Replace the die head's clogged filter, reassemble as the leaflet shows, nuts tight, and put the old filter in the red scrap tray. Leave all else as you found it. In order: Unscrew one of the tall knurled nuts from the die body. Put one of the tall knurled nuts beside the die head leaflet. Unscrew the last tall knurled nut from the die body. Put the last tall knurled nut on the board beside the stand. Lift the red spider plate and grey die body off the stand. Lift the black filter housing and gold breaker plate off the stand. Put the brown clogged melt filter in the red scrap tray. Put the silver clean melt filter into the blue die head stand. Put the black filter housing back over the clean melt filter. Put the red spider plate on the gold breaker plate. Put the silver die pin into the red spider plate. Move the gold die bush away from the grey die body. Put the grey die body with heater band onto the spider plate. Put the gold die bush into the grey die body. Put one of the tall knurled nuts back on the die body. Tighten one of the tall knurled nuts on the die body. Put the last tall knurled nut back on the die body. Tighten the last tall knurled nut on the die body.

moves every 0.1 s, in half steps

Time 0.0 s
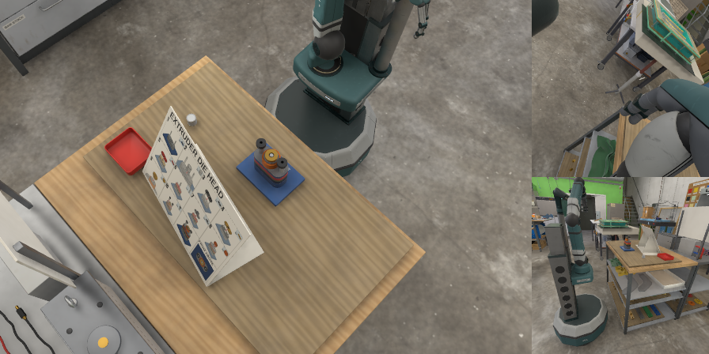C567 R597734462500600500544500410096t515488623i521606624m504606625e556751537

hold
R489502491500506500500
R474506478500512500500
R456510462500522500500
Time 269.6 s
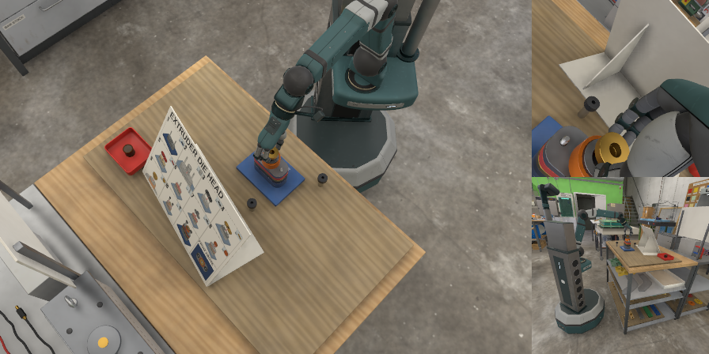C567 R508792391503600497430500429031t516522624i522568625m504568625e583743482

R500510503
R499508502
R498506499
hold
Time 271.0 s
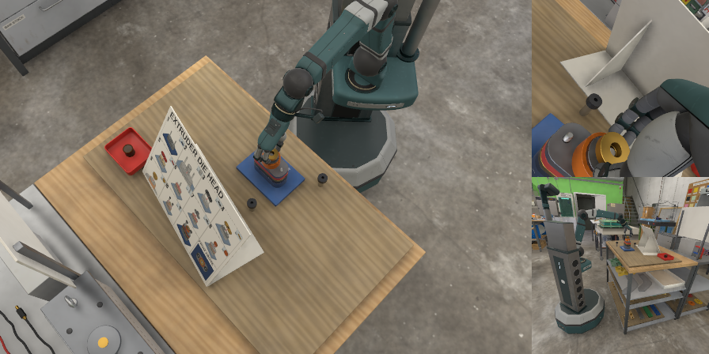C567 R508794391502600497430500429031t516523624i522568625m504568625e583743482

R499498502
R499498502
hold
hold
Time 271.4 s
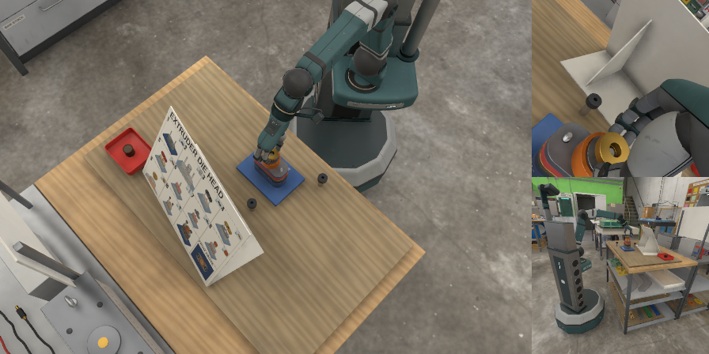C567 R508794391503600497430500429031t516523624i522568625m504568625e583743482

R500502500
hold
R500504500
hold
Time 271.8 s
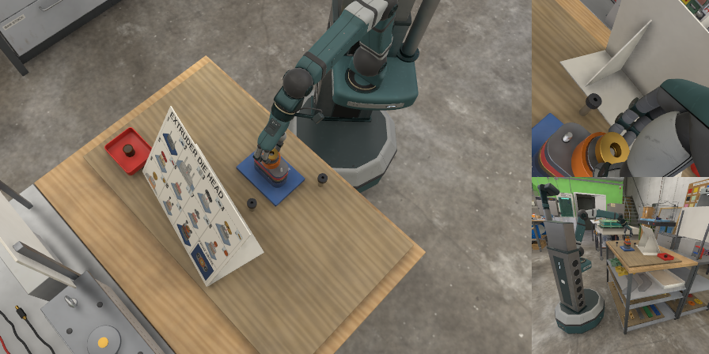C567 R508794391502600497430500429031t516523624i522568625m504568625e583743482

hold
R498498499
R497494500
hold
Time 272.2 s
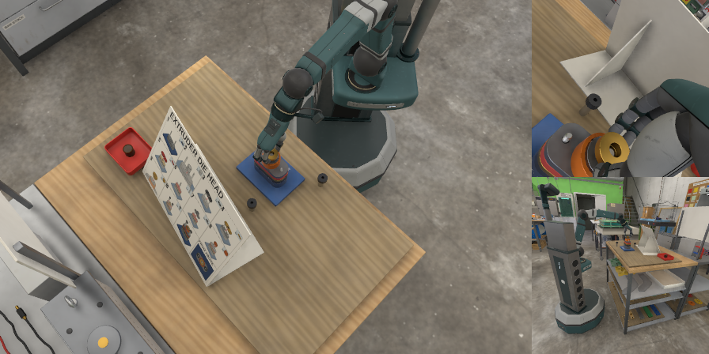C567 R507794391503600497430500429031t516522624i522568625m504568625e582743482

R499496502500500500500
R500500500
R500504500
R500506500
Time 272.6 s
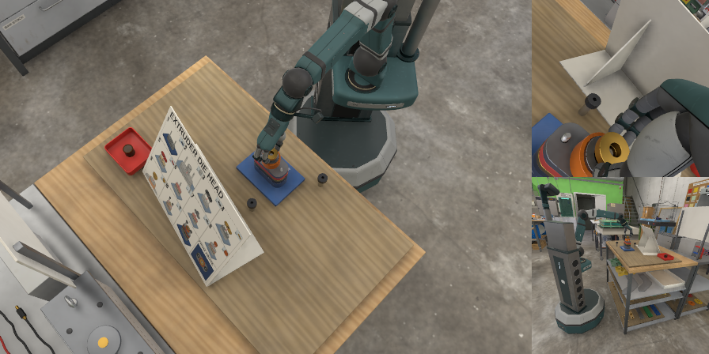C567 R507794391503600497430500429031t516522624i522568625m504568625e582743482

R500504500
hold
hold
R500500500
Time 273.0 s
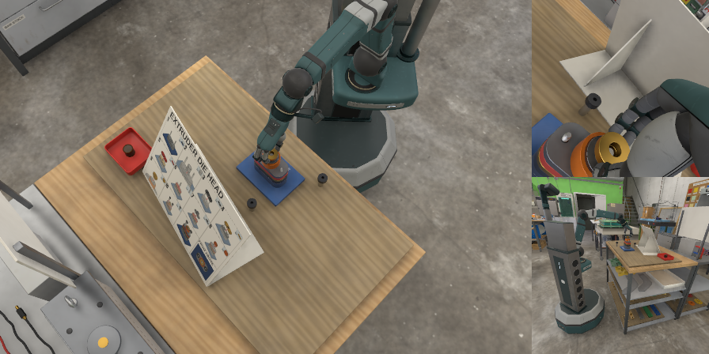C567 R507794391502600497430500429031t516522624i522568625m504568625e582743482

R500498500
hold
R502500501
hold
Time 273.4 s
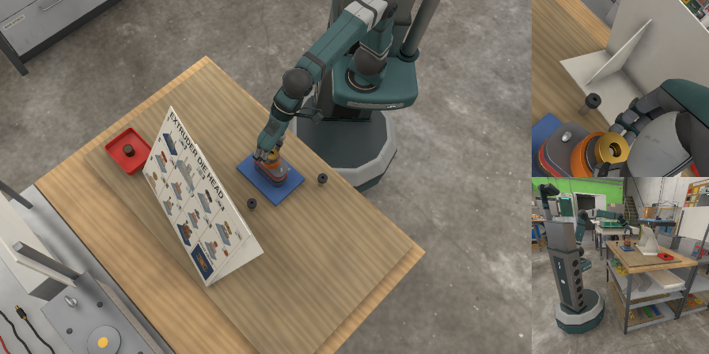C567 R507794391503600497430500429031t516523624i522568625m504568625e582743482

hold
hold
R499502502
hold
R498502499t501520495i498486496m501495499
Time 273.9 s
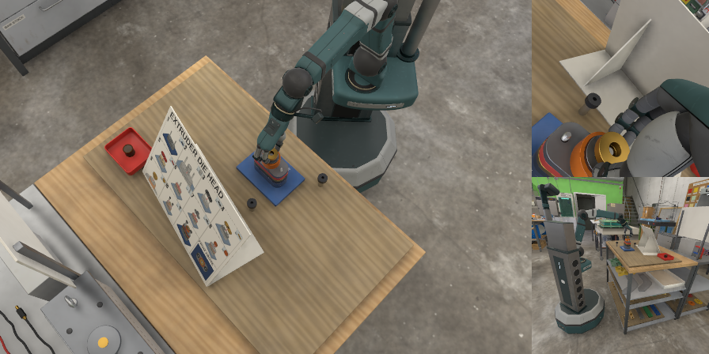C567 R507794391502600497430500429031t516522624i522568625m504568625e582743482

hold
hold
R501502498
R503502500
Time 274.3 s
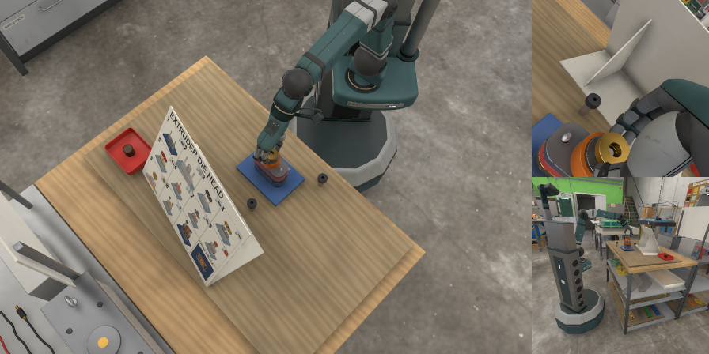C567 R507794391503600497430500429031t516522624i521568625m504568625e582743482

hold
hold
R502502501
R500502503
hold
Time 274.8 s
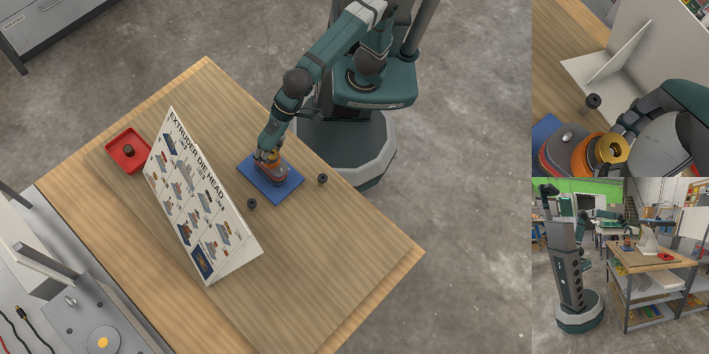C567 R507794391502600497430500429031t516523624i521569625m504568625e583743482

R500504500
hold
hold
R500502500
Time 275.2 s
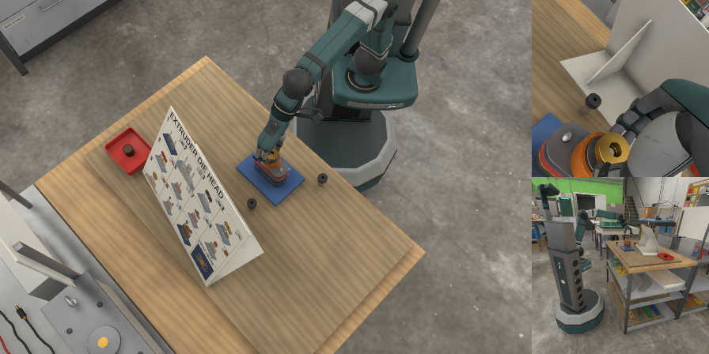C567 R507794391502600497430500429031t516522624i521569625m504568625e582743482

R500500500
R503500500
R504500501
hold
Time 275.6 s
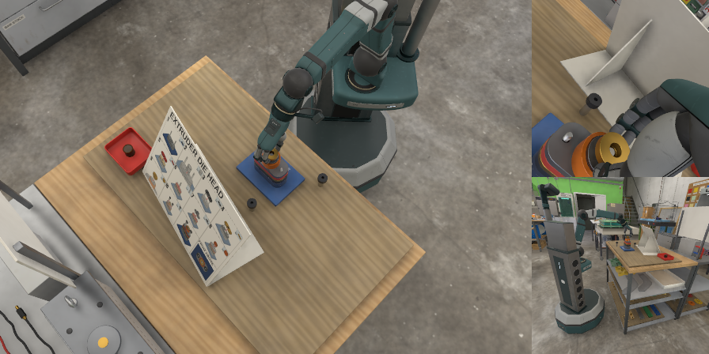C567 R508794391503600497430500429031t516523624i521569625m504568625e583743482

R500500503
R497500503
R496500502
R497500500
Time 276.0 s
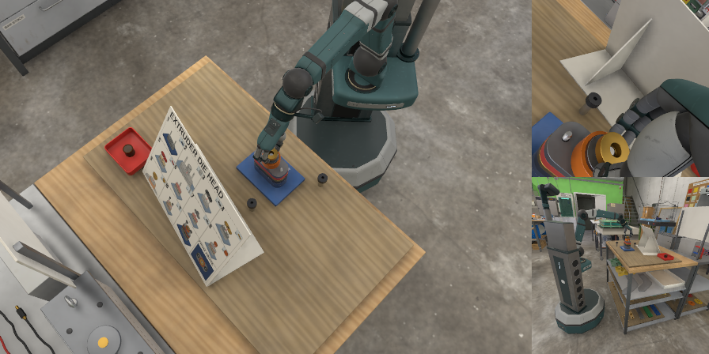C567 R507794392503600498430500429031t516523624i521569625m504568625e582743482

R497500497
R498500496
R501500496
R503500497
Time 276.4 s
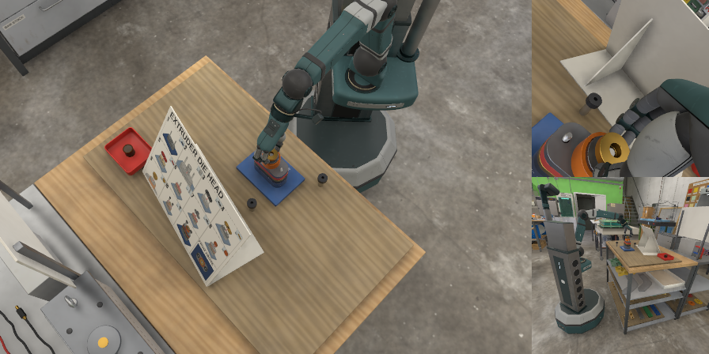C567 R507794391503600498430500429031t516522624i521569625m504568625e582743482

R504500498t500520495
R504500501
R503500503
R500500503
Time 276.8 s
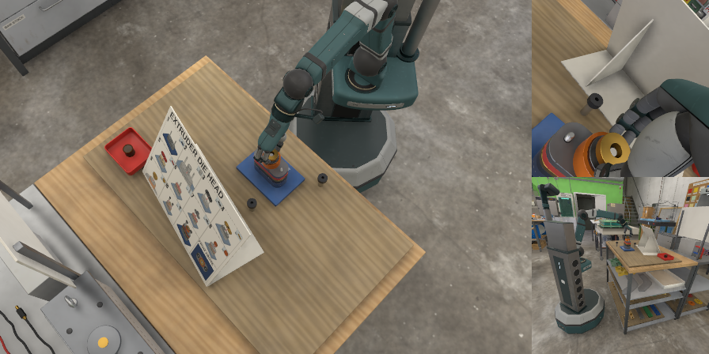C567 R508794391503600497430500429031t514523624i521569625m504569625e583743482

R499500502
R497500500
hold
hold
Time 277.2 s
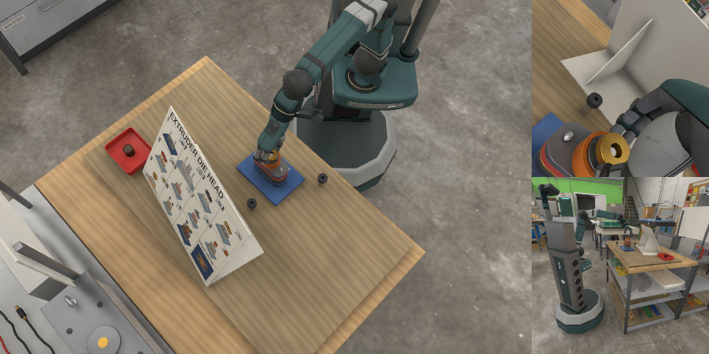C567 R507795391503600497430500429031t514523624i521569625m504569625e582743482

hold
R500502500
R502504501
R502506501
Rt503520495i500486496
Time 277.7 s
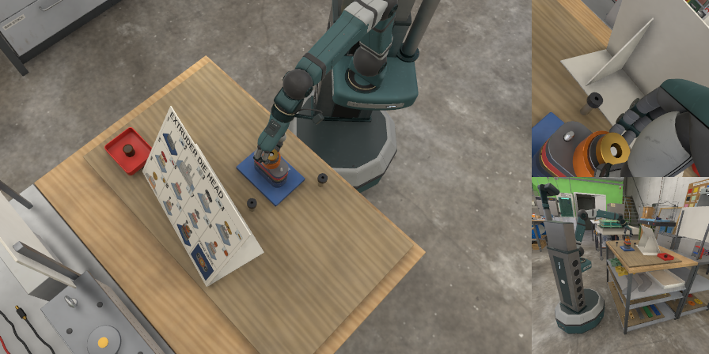C567 R508795391502600497430500429031t514523624i521569625m504569625e583743482

R500506500
hold
hold
Rt501510498i499493498m500497499
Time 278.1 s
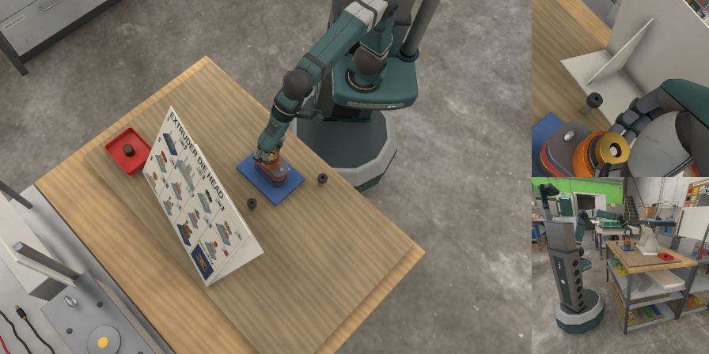C567 R507795391502600497430499429031t515523624i521569625m505568625e583743482

Rt499500500i499500500m500500501
Rt500498500i500502500m500502500
Rt500496500i500504500m500505500
Rt500491500i500511500m500512501
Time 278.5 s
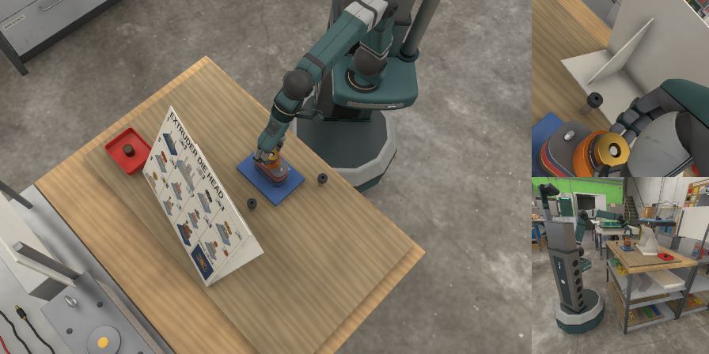C567 R508795391502600497430500429035t515520624i521571625m505569624e583743482

Rt500491500i500511500m500514501
Rt500495500i500507500
Rm500503500
Rm500499500
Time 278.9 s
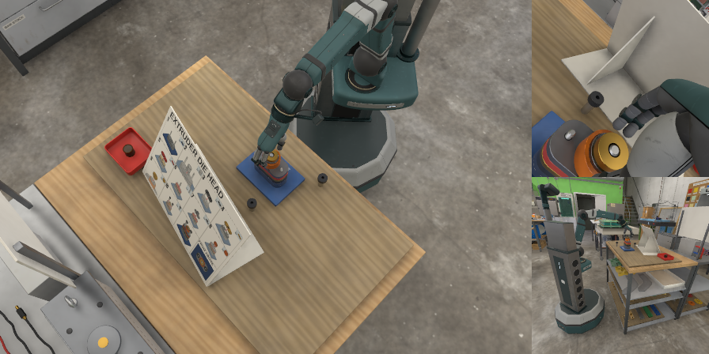C567 R508796391503600497430500429053t515513624i521581625m505581625e582743482

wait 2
R500498500
hold
R500496500
R500492500
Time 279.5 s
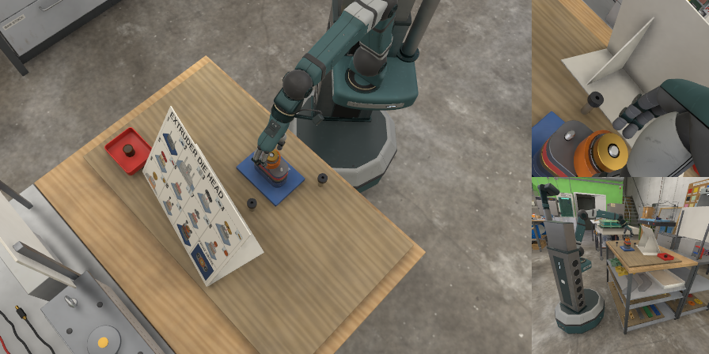C567 R508795391503600497430500429053t515513624i521581625m505581625e582743482

R500486500
R500476500
R500466500
R500468500
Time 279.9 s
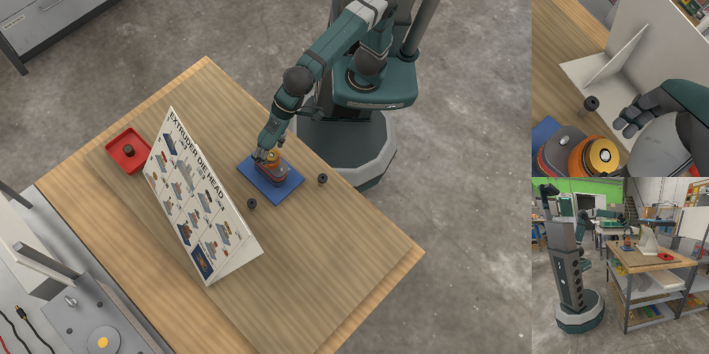C567 R508790391503600497430500429053t515513624i521581625m505581625e582743482

R500484500
hold
R500500500
hold
R507496498500498500500t501505500i500497500m500498500
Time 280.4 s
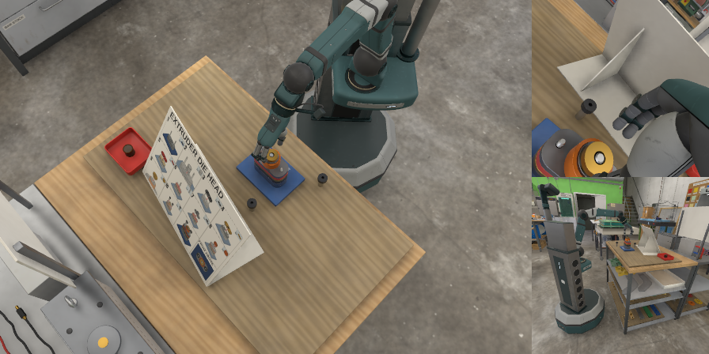C567 R508788391503600497430500429053t515513624i521581625m505581625e582743482

R521488491500494500500t502520497i500488498m500494499
R544490483502488501500t501509499i500494499m500497499
R572504475502482501500t500498500i500501500m500499500
R590520472502478501500
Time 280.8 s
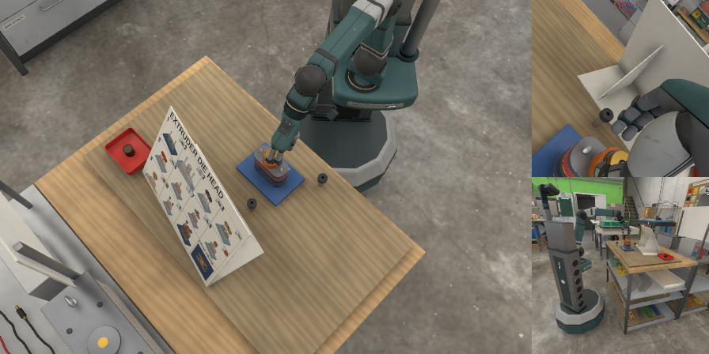C567 R519788388502600499438500422040t516521624i521575625m505577625e585742483

R597530473502478501500
R595540476502478501500
R595550479502478501500
R585560484502480501500t500499500
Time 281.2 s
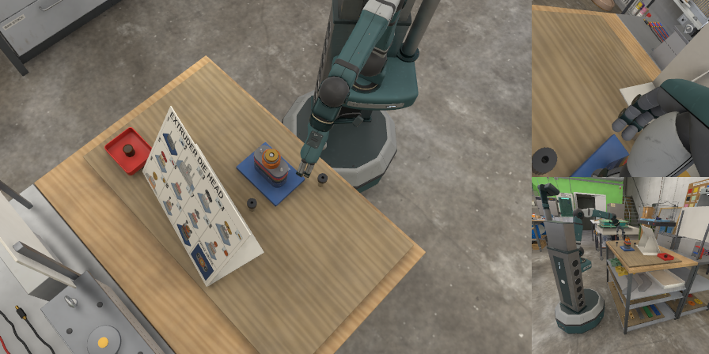C567 R538797383500600500451500413046t515517624i521578625m505578625e590741487

R573570489500482500500
R552570492500488500500
R531556495500494500500
R513534498
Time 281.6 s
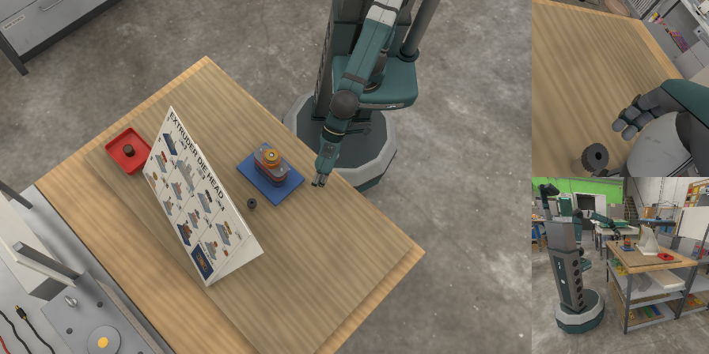C567 R546810382500600500458500409047t515516624i521578625m505578625e592741489

R504514498
R501504498
hold
hold
R500510500t500505500i500496500m500495500
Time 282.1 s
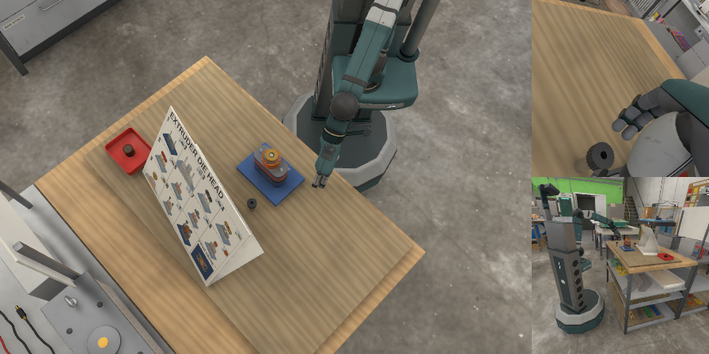C567 R547811382500600500458500409047t515516624i521578625m505578625e592741488

R499522502
R499528502i500496500
R500524503t500504500i500496500m500495500
R500514500t500503500i500496500m500495500
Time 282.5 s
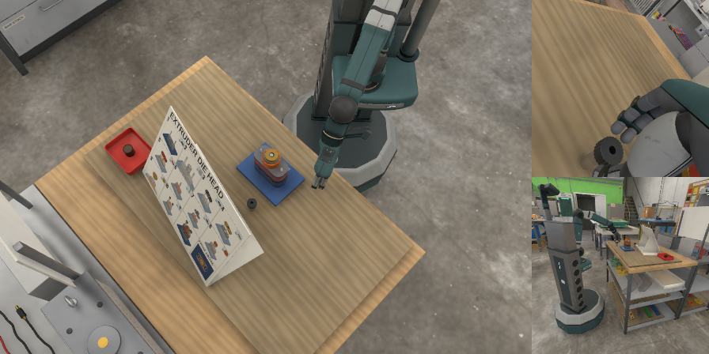C567 R547816382500600500458500409037t515521624i521573625m505572625e591741488

Rt500503500i500496500
Rt500504500i500496500m499495500
Ri500496500m499495500
Rt500504500i500496500m500495500
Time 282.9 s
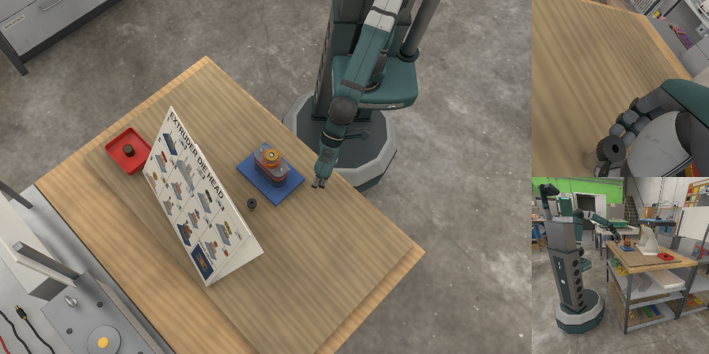C567 R547817382500600500458500409027t516525624i521568625m504566625e591741487

Rt500504500i500496500m500495500
Rt500499500i500496500m501500500
Rt500503499i500499499m500499499
Rt500510498i500496499m500498499
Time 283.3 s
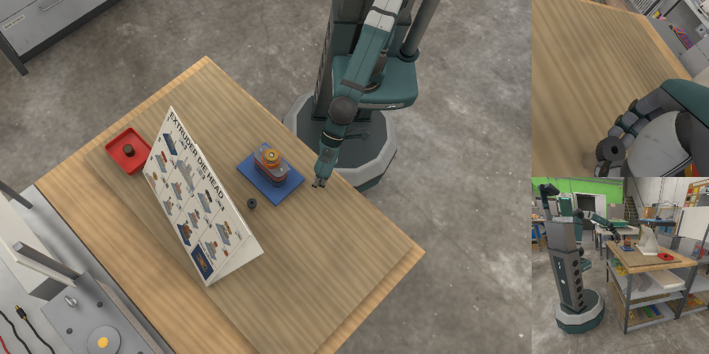C567 R547817382500600500458500409025t516525625i521565625m504564625e591741487

Rt501515496i500494498m500496498
R500496500t500511498i500495499m500497499
R497482500i499493499m500495499
R493462499500502500500
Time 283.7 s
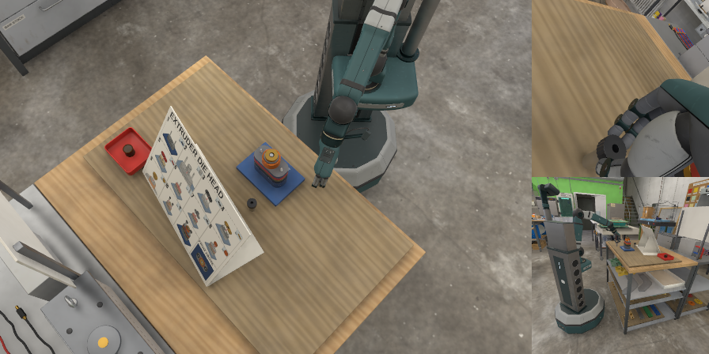C567 R546815382500600500458500409023t515528624i522566625m504565625e591741488

R480442499500504500500i499493498
R462426499500508500500t501511497
R446422498500510500500t501513497i500492498m501495498
R435426499500512500500t501515496i500492498
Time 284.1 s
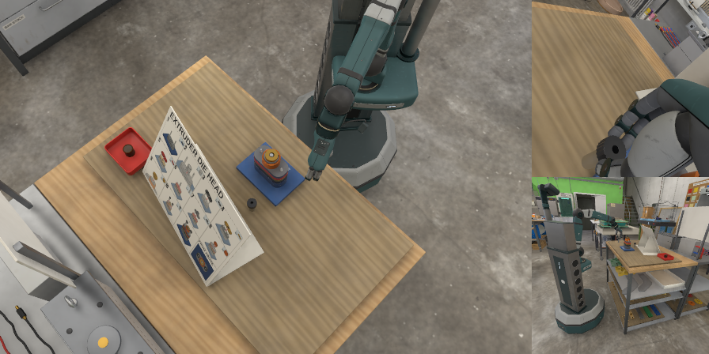C567 R539801382500600500453500412022t515527624i521565625m504564626e591741487

R426434500500514500500t501515496m500494498
R421440503500514500500i499491497
R417448508500514500500
R420458510500514500500
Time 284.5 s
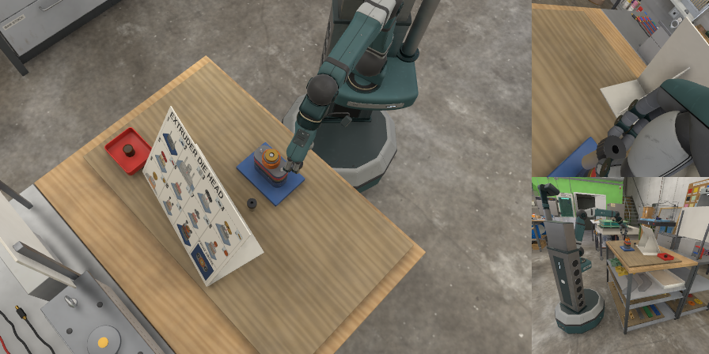C567 R524788382500600500444500417022t515527624i521565625m503563626e585743481

R440482509500510500500
R464502508499506502500
R482508506
hold
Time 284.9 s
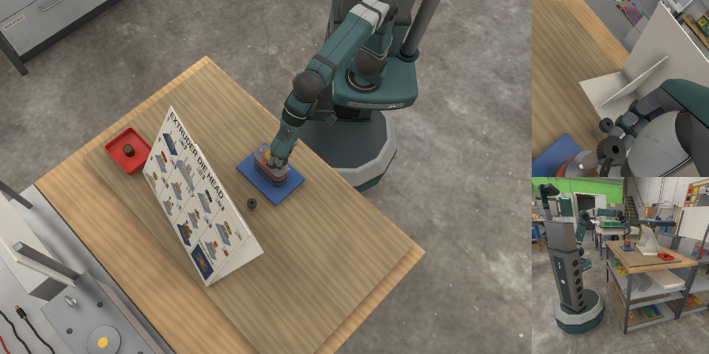C567 R515787383500600500440500420022t515527624i521565625m503563626e582744479

hold
hold
hold
hold
R500502503
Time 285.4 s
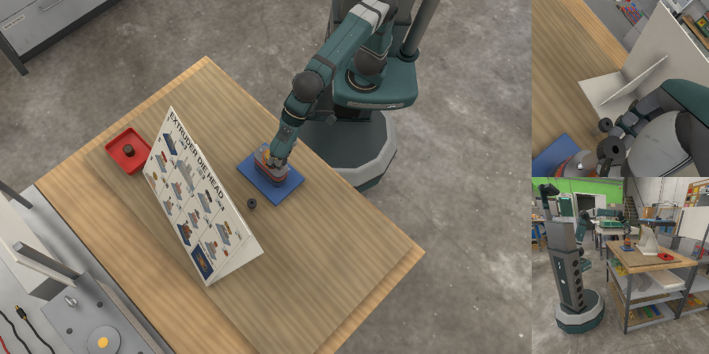C567 R515787383500600500440500420022t515527624i521565625m503563626e582744479

R500506503
R502510501
R500512500
R500508500
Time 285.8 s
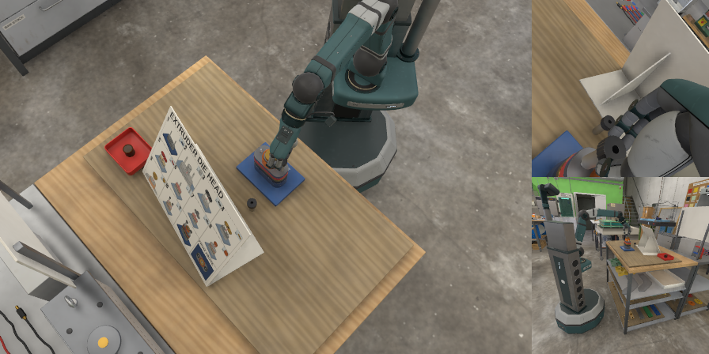C567 R515789384500600500440500420022t515527624i521565625m503563626e583743480

hold
hold
hold
R500502500
R502506501500502497500
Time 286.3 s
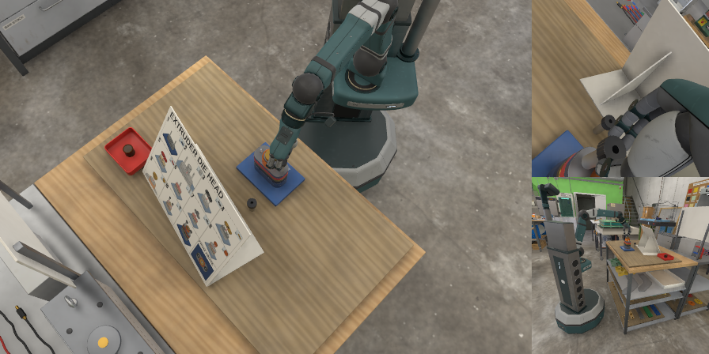C567 R515790384500600500440500420022t515527624i521565625m503563626e583743480

R500506503495512493500
R497502503489524488500
R496500505485530484500
R496500505485532484500
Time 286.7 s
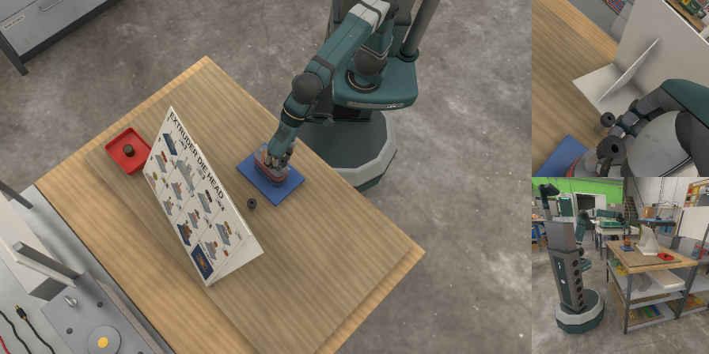C567 R515790384508599491427500432021t516528624i521565625m503563625e583743481

R498502506483530486500
R498502506482530484500
R498502506481530486500
R498502506479528487500
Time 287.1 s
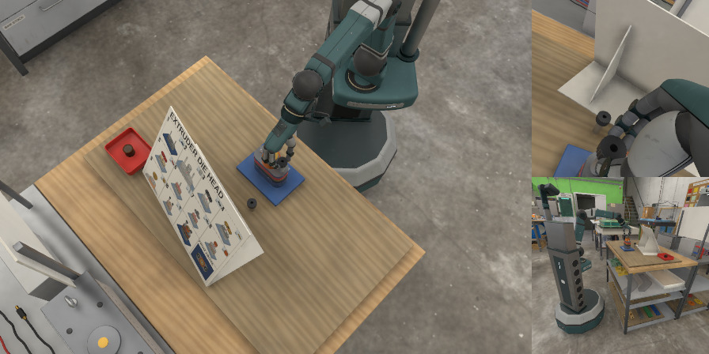C567 R515790384515596475414500449021t516528624i521565625m503563625e585742483

R499498504487518491500
R500494503
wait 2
Rt499511497i500493498m501496498
R502498501t500504499i500498499m500499499
R502500501t500499500i500501500m500501500
R500502500502498501500t500497500i500503500m500503500
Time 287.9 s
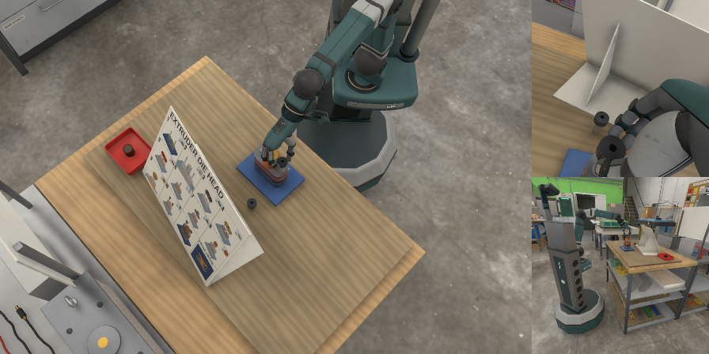C567 R515790384516594471411500454024t516527624i522567625m503564625e586742485

R501504498509488505500t500495500i499505500m500505500
R501504496518476510500t499483500i499517500m500517500
R499500492519470514500t499478500i500523500m500522501
R498498487519470514500t499483500i500517500m501519500
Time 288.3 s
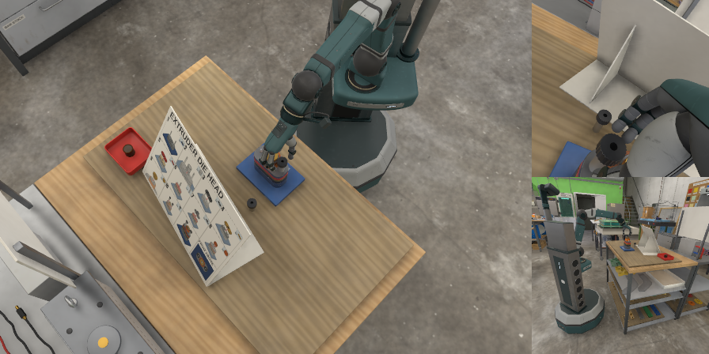C567 R514791384513598482418500442053t516513625i521582626m503579625e584743482

R496500486517470514500
R495500485517470514500i500501500
R494500482515470516500
R493500481514472515500
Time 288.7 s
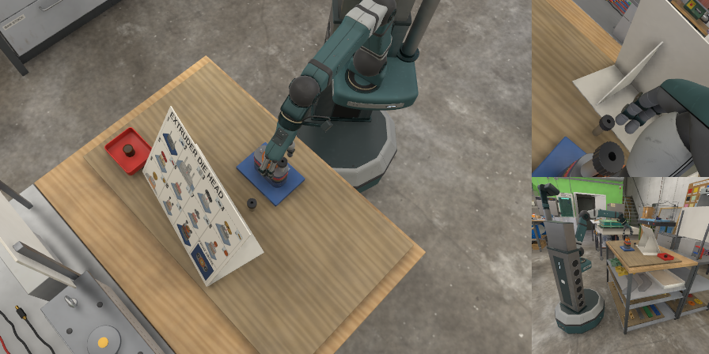C567 R513791381504600496433500425070t515504625i521589626m504589625e581744477

R492502485508482509500
R491504489
hold
hold
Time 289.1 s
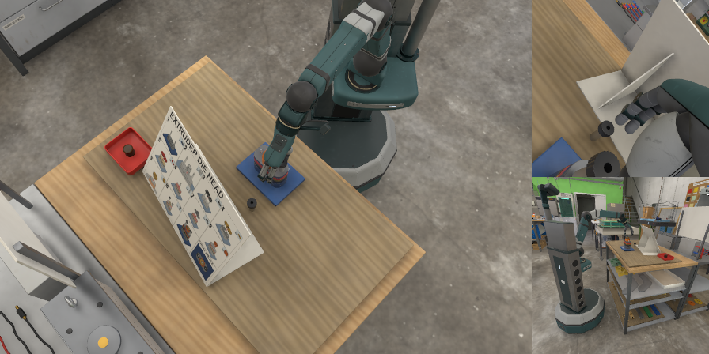C567 R511791379500600500440500420071t515503625i521589626m504589625e579745475

Rt500501500
Rt500502500
R501500496
R507500482500496500500
R510502467500494500500
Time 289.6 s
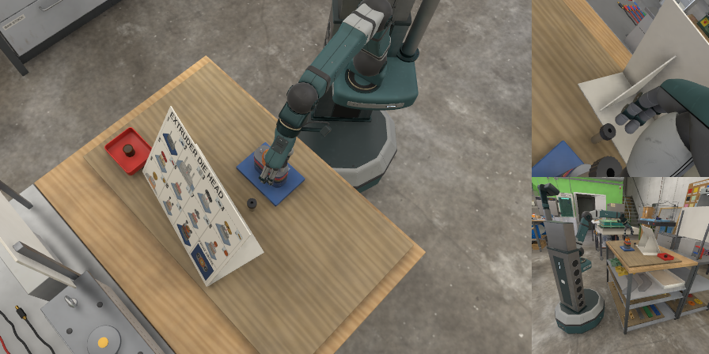C567 R512791377500600500441500419074t513500624i521589626m504589625e579746474

R500502457t502504500
R481500460t502508500
R464500477500502500500t500510500
R457500498499506502500t496509500
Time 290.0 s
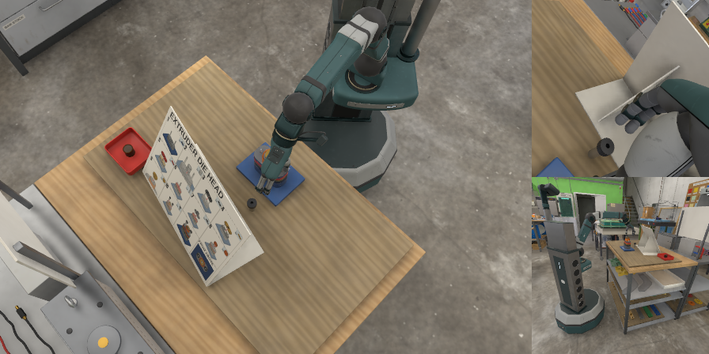C567 R508791371500600500441501420068t523506624i521589626m504589625e574749468

R465500520499506502500t492506500
R478502534500506500500t490500500
R500502540t491496500
R521500537t494493500
